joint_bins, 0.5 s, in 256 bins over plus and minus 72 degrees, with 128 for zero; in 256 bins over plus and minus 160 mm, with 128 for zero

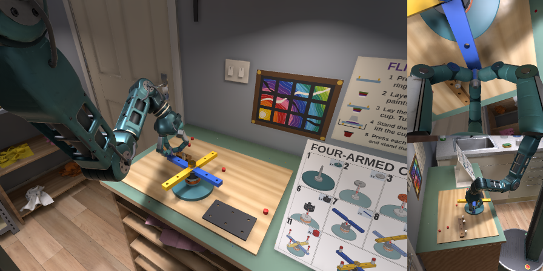R joints -46 17 99 -41 -105 -114, 400 232 102, -2 -1 -100, -82 58 1, 10, tips 0 -13 135, 12 7 135, -11 7 135. Torso joints 751. Base. Camera 115 -361 547, 51 70 -50, 80 -59 -1

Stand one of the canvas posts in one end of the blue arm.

126 128 119 125 132 133 0 128 128 128 128 128 128 128 128 128 128 128 128 128
